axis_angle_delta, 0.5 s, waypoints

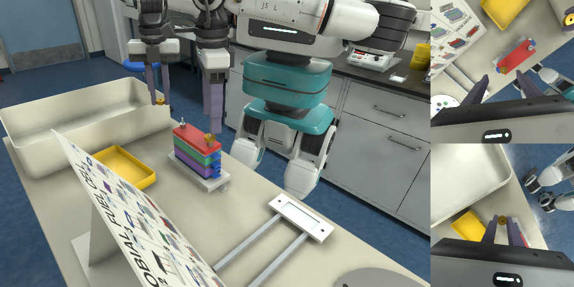R 417 -232 161, 0 0 -100, -62 78 0, 26. L 471 -12 193, 0 0 -100, -71 -70 0, 80. Base. Camera 930 305 499, -69 -46 -56, -56 83 1

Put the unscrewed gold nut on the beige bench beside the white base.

right position: -0.5 -1.6 -10.7; rotation: -0.02 0.02 -1.00 21.8; gripper: 1.3
left position: -0.2 -0.7 -0.1; rotation: -0.22 -0.07 -0.97 1.2; gripper: 7.9
base: 0.0 0.0 0.0
